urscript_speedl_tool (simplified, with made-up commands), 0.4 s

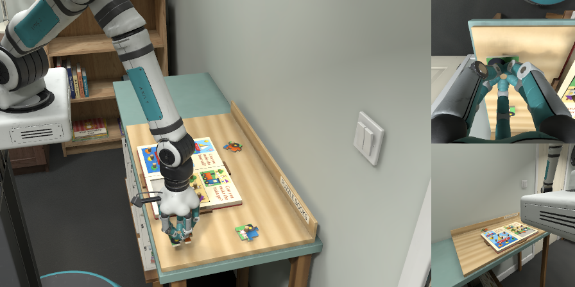R -82 835 919, 0 100 0, 62 0 78, 6, tips 0 -10 147, 10 -3 147, 7 10 147, -7 9 147, -10 -3 147. Base. Camera 911, 1 53 85, 100 -1 0

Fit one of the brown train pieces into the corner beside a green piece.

speedl(in_tool([0.115, 0.081, -0.019, 0.00, 0.00, 0.03]), a=5)
rq_move(255)
set_thumb([0.000, 0.000, 0.000])
set_index([0.000, 0.000, 0.000])
set_middle([0.000, 0.000, 0.000])
set_ring([0.000, 0.000, 0.000])
set_little([0.000, 0.000, 0.000])
set_base([0.000, 0.000, 0.000])
